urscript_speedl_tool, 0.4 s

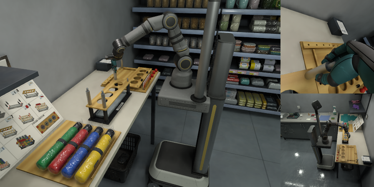R -179 500 1163, -2 100 -3, -34 2 94, 21, tips 12 21 105, 18 55 106, 3 54 105. Base. Camera 1524, -1 51 86, 100 2 0

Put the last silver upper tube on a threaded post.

speedl(in_tool([0.000, 0.000, 0.000, 0.00, 0.00, 0.00]), a=5)
rq_move(139)
set_thumb([0.000, -0.007, 0.000])
set_index([0.000, 0.012, 0.000])
set_middle([0.000, 0.012, 0.000])
set_base([0.000, 0.000, 0.000])
